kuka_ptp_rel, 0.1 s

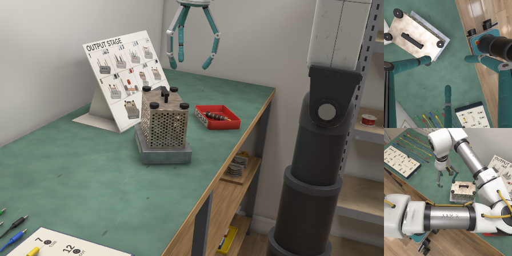R joints 72 58 -72 125 -97 97 117, 364 -181 300, 0 0 -100, -61 79 0, 79, tips 0 -46 199, 40 23 199, -40 23 199. Torso joints 542. Base. Camera 8 906 560, 27 -89 -36, -94 -32 9

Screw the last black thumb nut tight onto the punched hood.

PTP_REL {A1 -1.07, A2 0.91, A3 -0.69, A4 -0.40, A5 -1.24, A6 -1.36, A7 -6.76}
GRIP(58.1)
SET_thumb({thumb_x 0.0, thumb_y 3.9, thumb_z 0.0})
SET_index({index_x -2.8, index_y -2.1, index_z 0.0})
SET_middle({middle_x 2.8, middle_y -1.7, middle_z 0.0})
